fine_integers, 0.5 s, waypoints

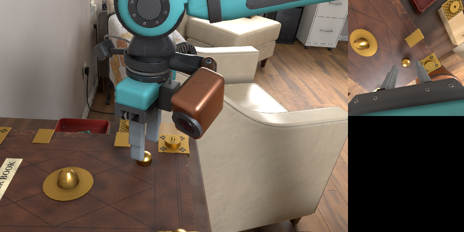R 738 -354 870, 0 0 -100, -74 -67 0, 45. Camera 912 36 1184, -42 -74 -52, -89 45 8
73841,-35394,86970,28655,-12793,-2,4522

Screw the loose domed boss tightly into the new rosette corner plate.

74381,-35215,85170,28659,-12791,0,4522
